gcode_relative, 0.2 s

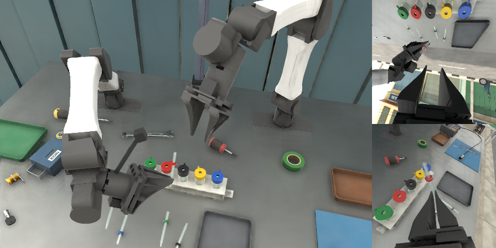R 442 -16 123, -21 82 -53, 78 47 41, 6. L 387 50 232, 62 -31 -72, 38 92 -7, 32. Camera 838 90 707, -71 -11 -70, -16 99 0

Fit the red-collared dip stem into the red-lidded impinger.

T1 G91 G1 X0.0 Y0.8 Z2.1 A0.8 B1.3 C-0.7 S0.0
T2 G91 G1 X3.4 Y-17.7 Z4.0 A3.5 B-3.4 C-6.3 S32.3
